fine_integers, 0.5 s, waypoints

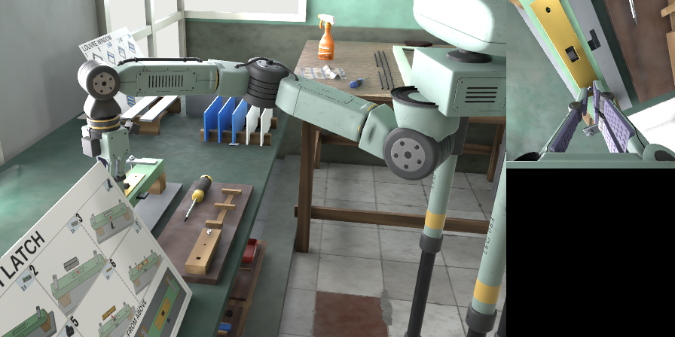R 852 -61 912, 0 0 -100, -78 63 0, 8. Base. Camera 600 956 1419, -4 -91 -41, -100 4 1
85174,-6070,91223,13505,-28363,1,752,0,0,0

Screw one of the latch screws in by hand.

85364,-6819,91116,-3657,-31219,-3,4,-5,-13,-1
